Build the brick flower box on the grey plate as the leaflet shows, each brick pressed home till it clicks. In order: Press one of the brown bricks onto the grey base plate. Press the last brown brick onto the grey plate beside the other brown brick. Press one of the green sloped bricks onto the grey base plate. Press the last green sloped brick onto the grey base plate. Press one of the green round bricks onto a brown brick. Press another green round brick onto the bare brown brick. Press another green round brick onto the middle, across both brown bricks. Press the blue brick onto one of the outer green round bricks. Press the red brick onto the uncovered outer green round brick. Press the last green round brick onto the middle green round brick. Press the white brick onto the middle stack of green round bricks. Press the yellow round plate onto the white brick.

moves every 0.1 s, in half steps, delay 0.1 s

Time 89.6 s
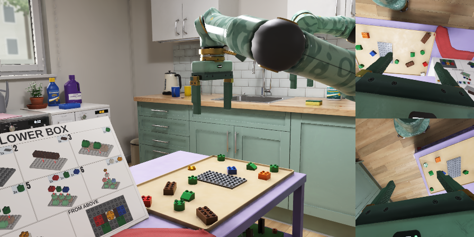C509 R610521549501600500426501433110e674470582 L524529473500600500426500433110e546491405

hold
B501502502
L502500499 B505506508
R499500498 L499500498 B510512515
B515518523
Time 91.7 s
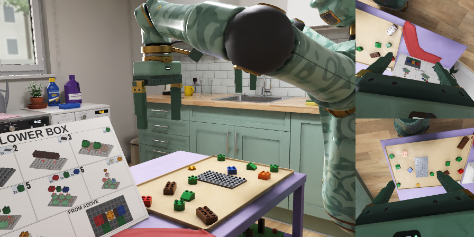C509 R556521525501600500445501417110e609470573 L491529429500600500444500417110e529491369

R507524513500540500460 L520532518500514500460e492526499
R510542523500566500460 L531558531500522500460e488534501
R511556529498584500478 L540576538500526500461e488536501
R514568537498596500500 L549592547500530500500e487524507
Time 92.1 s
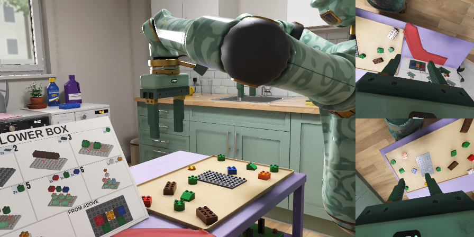C509 R557529530501600500415501447048e610475578 L496540435500600500433500425042e527496370

R516574541500604500500 L556604555500530500500
R516578543500608500500 L558610557500530500500
R516580543500610500500 L558610557502530500500
R516580543500610502500 L556606555502532500500
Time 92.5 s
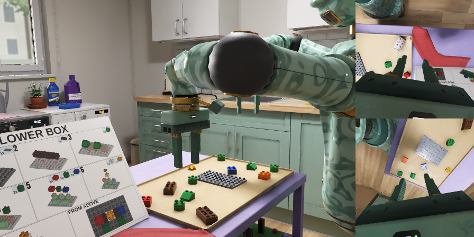C509 R561545538501600499402501520048e614485586 L508562446500600499419500442042e522500375

R516578543500610502500 L551596549502532500500
R516578543498610500500 L542582542502528500500
R516580541498608500500 L533568533502524500500
R516580541500608500500 L520550520502518500500
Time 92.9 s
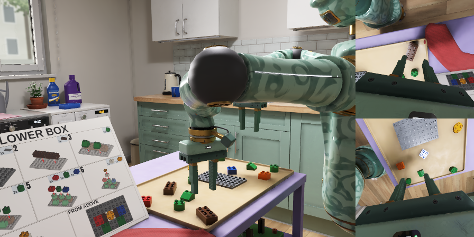C509 R564564548500600499453501588048e620498592 L518582456501600500408500461042e515504386

R516578541500608500500 L511534509500512500500
R514574541500606500500 L504516504
R514570537500598500500
R511560529500584500500
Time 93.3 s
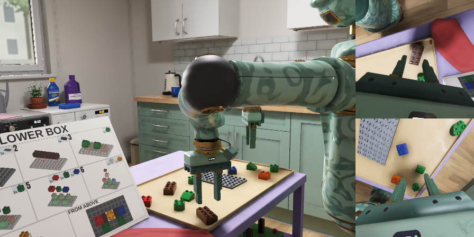C509 R567578555500600500516500599048e625510595 L518585457501600500407500464042e514506388

R508548521500566500500
R505534514500546500500
R503522508500526500500
R502512502500512500500
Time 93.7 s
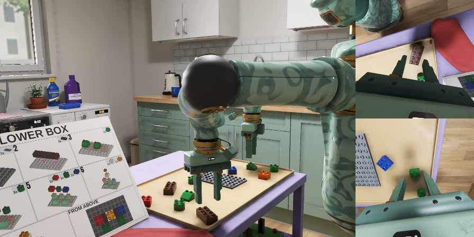C509 R568586559500600500550500587048e628517596 L518585457501600500407500464042e514506388

hold
hold
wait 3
R500498498
hold
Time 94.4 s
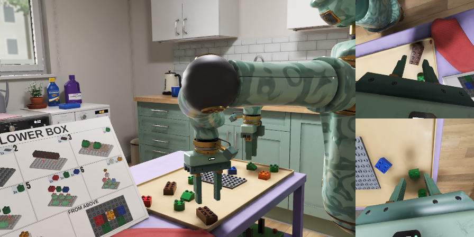C509 R568587559500600500551500586048e628517596 L518585457501600500407500464042e514506388

hold
R502498500
hold
L500502500
L498516498500502502500
L494532497
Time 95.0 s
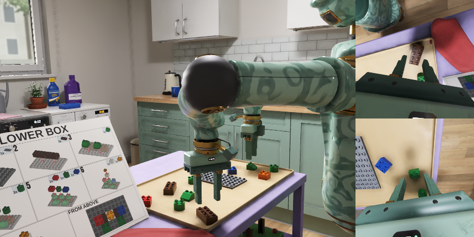C509 R569587559500600500551500586048e628517596 L518586457500600500406500465042e514507388

L496538496502502500500
L498534498502502500500
L500524498
L500516500
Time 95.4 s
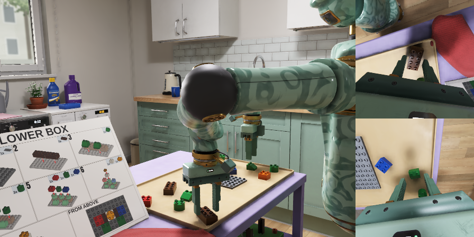C509 R569587559500600500551500586048e628517596 L517593456500600500406500466042e513510389

L500510500
L500504500500500500460
L500500500500500500460
L502500500500500500463
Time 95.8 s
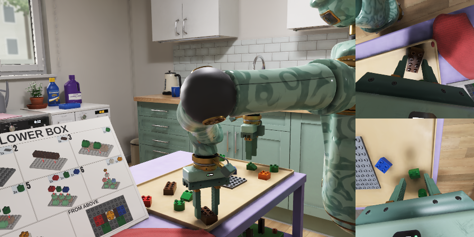C509 R569587559500600500551500586048e628517596 L517595457500600501406500466030e513511389

hold
L502498500
L507484507e497486508
L514468519500498500500
L524450536500492500500
